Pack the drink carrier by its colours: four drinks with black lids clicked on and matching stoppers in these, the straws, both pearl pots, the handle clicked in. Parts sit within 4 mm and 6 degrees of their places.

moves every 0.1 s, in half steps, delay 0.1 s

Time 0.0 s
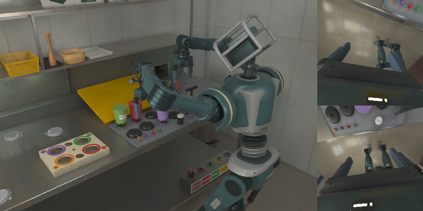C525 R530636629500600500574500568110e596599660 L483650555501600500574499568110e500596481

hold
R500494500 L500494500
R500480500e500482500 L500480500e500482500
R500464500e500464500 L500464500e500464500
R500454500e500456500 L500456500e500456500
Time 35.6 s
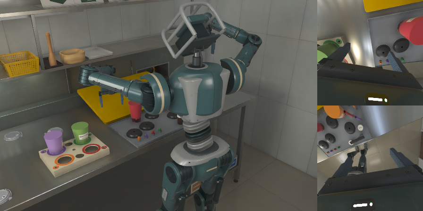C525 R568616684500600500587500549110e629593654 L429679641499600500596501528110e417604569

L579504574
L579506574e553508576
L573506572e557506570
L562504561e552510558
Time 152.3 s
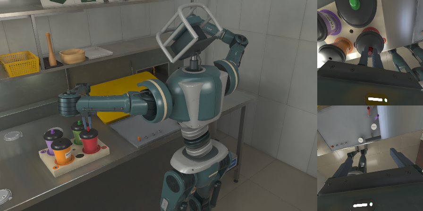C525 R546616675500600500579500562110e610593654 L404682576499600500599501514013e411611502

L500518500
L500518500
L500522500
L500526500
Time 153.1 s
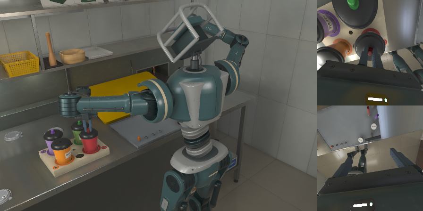C525 R546616675500600500579500562110e610593654 L404685576499600500599501514013e411612503

hold
L500530498
L500524498
L500512498e500496500
L500500498
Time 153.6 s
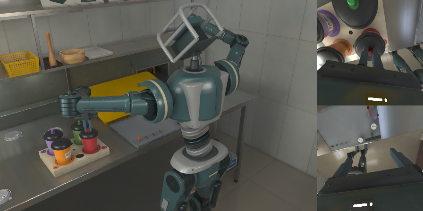C525 R546616675500600500579500562110e610593654 L404685576499600500599501514013e411613503

L500492498
L500486498
L500484500
hold
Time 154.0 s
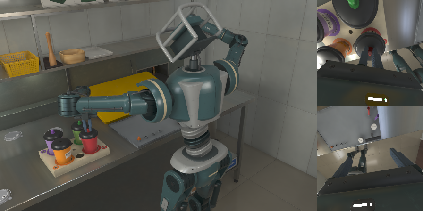C525 R545616675500600500579500562110e610592654 L404684576499600500599501514013e411612503

hold
hold
L502502502
L504508502
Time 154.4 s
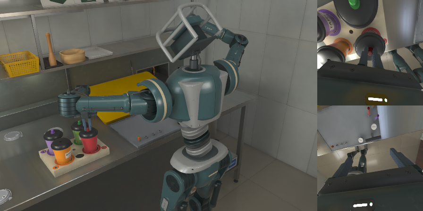C525 R545616675500600500579500562110e610592654 L404684576499600500599501514013e411611502

L504510502
L504510502500500500513
hold
hold
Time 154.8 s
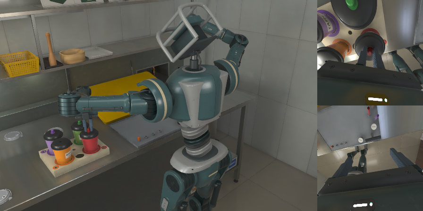C525 R546616675500600500579500562110e610592654 L405685577499600500599501514023e411612503

hold
hold
L498498498
L500486498
L502468498
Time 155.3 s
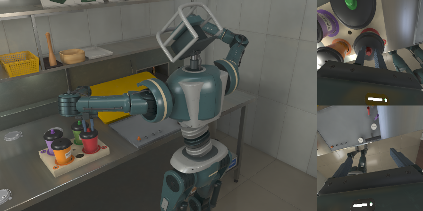C525 R546616675500600500579500562110e610592654 L405685577499600500599501514026e411612503

L508458503
L523464510
L543476519500500500510
L564492531e496486530
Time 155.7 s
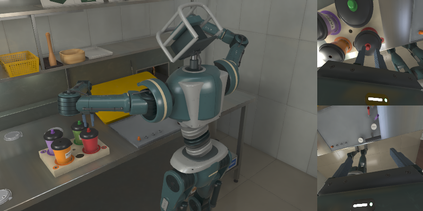C525 R546616675500600500579500562110e610592654 L407677578499600500599501515026e411610503

L581510540e494486550
L591526545e493492562
L593534545e495500570
L593540543500500498500e498502576
